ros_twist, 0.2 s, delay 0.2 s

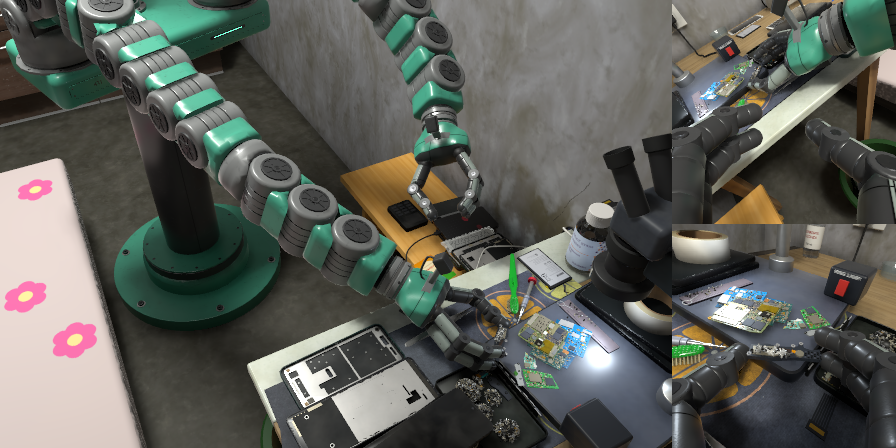R 1099 -114 22, 91 30 -29, 35 -92 16, 54, tips 0 -36 145, 12 32 147, -12 37 147. L 919 3 79, 66 -63 -40, -75 -54 -37, 34, tips 0 26 145, 12 -25 147, -12 -25 147. Camera 1308 -615 702, -53 51 -68, 70 71 -1

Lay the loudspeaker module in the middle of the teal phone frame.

right_twist: {linear: {x: -0.001, y: 0.001, z: 0.005}, angular: {x: 0.00, y: 0.00, z: 0.00}}
right_gripper: {position: 0.037}
right_thumb: {thumb_x: 0.000, thumb_y: 0.000, thumb_z: 0.000}
right_index: {index_x: 0.000, index_y: 0.000, index_z: 0.000}
right_middle: {middle_x: 0.000, middle_y: 0.000, middle_z: 0.000}
left_twist: {linear: {x: 0.000, y: -0.001, z: 0.000}, angular: {x: 0.00, y: 0.00, z: 0.00}}
left_gripper: {position: 0.035}
left_thumb: {thumb_x: 0.000, thumb_y: 0.000, thumb_z: 0.000}
left_index: {index_x: 0.000, index_y: 0.000, index_z: 0.000}
left_middle: {middle_x: 0.000, middle_y: 0.000, middle_z: 0.000}
